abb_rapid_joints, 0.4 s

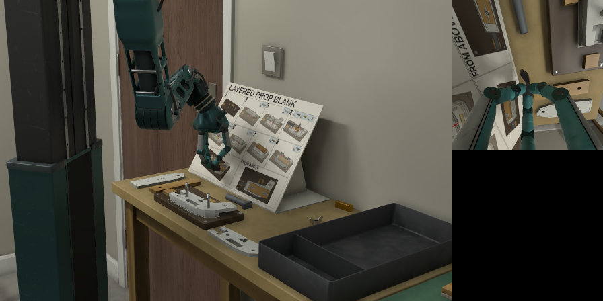R joints -95 17 87 -41 -97 -104, 115 408 79, 1 0 -100, -98 -19 -1, 7, tips 0 -12 151, 10 6 152, -12 7 152. Torso joints 811. Base. Camera 640 -1246 607, -27 92 -27, 96 28 1
MoveAbsJ [-95.2,17.2,86.8,-40.6,-97.0,-103.6], vmax, fine, tool0;
g_MoveTo 7.4;
Set_thumb [0.0,-11.6,151.4];
Set_index [9.6,5.5,152.0];
Set_middle [-11.5,6.7,152.0];
Set_torso [811.3];
Set_base [0.0,0.0,0.0];

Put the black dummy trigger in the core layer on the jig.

MoveAbsJ [-92.2,17.9,90.5,-42.1,-111.8,-79.8], vmax, fine, tool0;
g_MoveTo 0.0;
Set_thumb [0.0,-1.1,146.4];
Set_index [-5.4,-2.5,143.1];
Set_middle [4.0,-2.9,142.5];
